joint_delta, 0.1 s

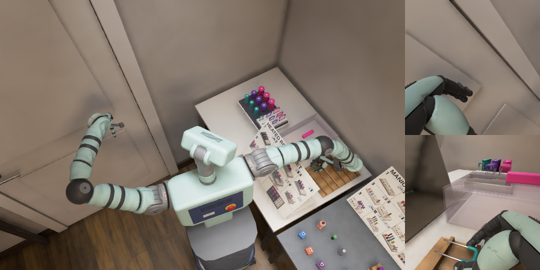R joints 5 87 -108 51 8 113 31, 57 -589 20, -9 68 -73, 99 15 2, 14, tips 13 21 105, 12 57 106, 5 37 58. L joints 4 135 13 112 131 -58 50, 440 330 414, 0 0 -100, -100 0 0, 81, tips 13 10 103, 18 -89 104, 3 -90 105. Torso joints 276. Base. Camera -431 72 1617, 49 -9 -87, -32 -95 -8

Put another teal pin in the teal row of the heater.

R501508500510498498499486t500505499i501495499m500500500 B500500500
